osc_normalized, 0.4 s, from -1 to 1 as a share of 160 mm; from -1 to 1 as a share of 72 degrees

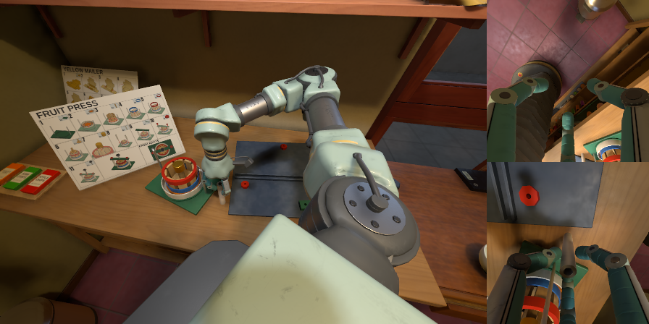R 365 -281 95, 0 0 -100, -20 98 0, 23, tips 0 -18 147, 18 10 147, -17 10 147. L 472 295 218, 0 0 -100, 98 18 0, 60, tips 0 38 147, 33 -19 147, -33 -19 146. Base. Head -49 46. Camera 78 -61 583, 45 -53 -72, -76 -65 0

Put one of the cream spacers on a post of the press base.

[-0.003, 0.000, -0.064, 0.000, 0.000, 0.000, 0.99, 0.000, 0.059, -0.027, -0.067, -0.036, -0.041, 0.072, -0.041, -0.045, 0.000, 0.000, 0.000, 0.000, 0.000, 0.000, 0.15, 0.000, 0.000, 0.000, 0.000, 0.000, 0.000, 0.000, 0.000, 0.000, 0.000, 0.000, 0.000, 0.000, 0.000]
